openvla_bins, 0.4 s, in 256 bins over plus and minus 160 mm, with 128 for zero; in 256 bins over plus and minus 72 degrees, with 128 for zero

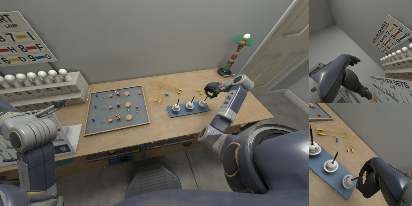R 365 -50 748, -1 59 81, -36 -75 55, 0, tips 18 37 106, 19 52 108, 6 45 63, -10 42 56, -22 42 51. L -521 31 372, -76 21 61, 54 74 41, 96, tips 15 12 123, 21 -106 124, 4 -106 125, -13 -107 122, -28 -104 102. Base. Head -11 54. Camera 711, 0 -59 -81

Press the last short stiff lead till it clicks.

128 133 134 128 128 128 0 128 128 128 128 128 128 128 128 128 128 128 128 128 128 128 128 128 128 128 128 128 255 128 128 128 128 128 128 128 128 128 128 128 128 128 128 128 128 128 128 128 128
